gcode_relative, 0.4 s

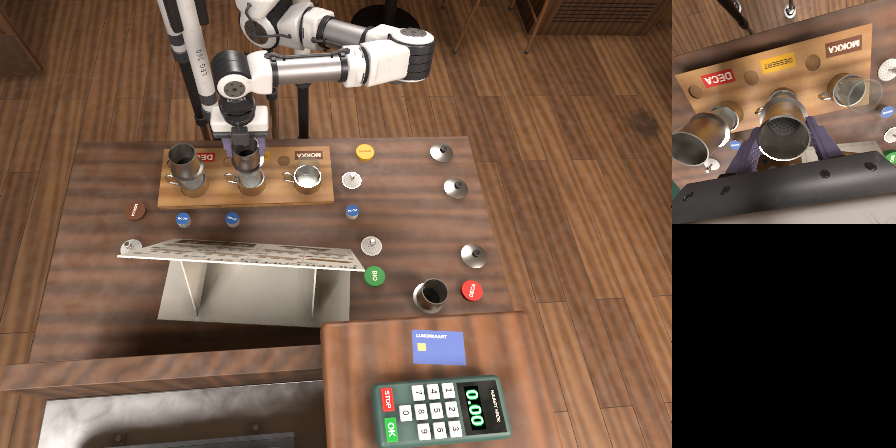R 486 -178 162, 1 0 -100, 42 91 0, 59. Base. Camera 1060 -339 973, -36 28 -89, 49 87 7

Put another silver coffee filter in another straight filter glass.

G91 G1 X0.8 Y-1.0 Z-16.3 A0.0 B0.0 C0.0 S54.7
